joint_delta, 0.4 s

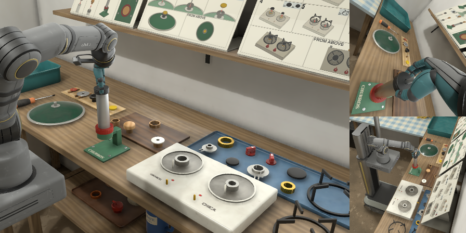R joints -80 -38 -71 118 -10 50 -47, 409 38 1055, 1 0 -100, 55 83 0, 40, tips 13 14 104, 18 66 105, 3 66 105. Torso joints 542. Base. Camera -252 -895 1499, 66 61 -43, 69 -73 2

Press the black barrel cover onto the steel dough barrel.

R488499474519496473489485t503532490i499481496m501488497 B500500500
